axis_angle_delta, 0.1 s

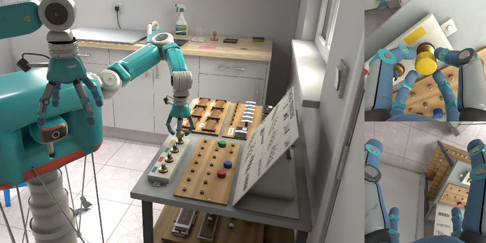R 438 -87 1156, 0 0 -100, 0 100 0, 126, tips 0 -73 123, 72 0 123, 0 72 123, -72 0 123. L 311 421 870, -1 -1 -100, -60 80 0, 36, tips 0 25 123, 25 0 123, 0 -25 123, -25 0 123. Base. Camera 1072 -431 1450, -60 68 -42, 75 67 2

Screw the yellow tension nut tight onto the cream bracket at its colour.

right position: 0.0 0.0 0.0
left position: 0.0 0.0 0.0; rotation: 0.00 -0.06 -1.00 0.3; gripper: 2.9; thumb: 0.0 -0.6 0.0; index: -0.6 0.0 0.0; middle: 0.0 0.6 0.0; ring: 0.4 0.0 0.1
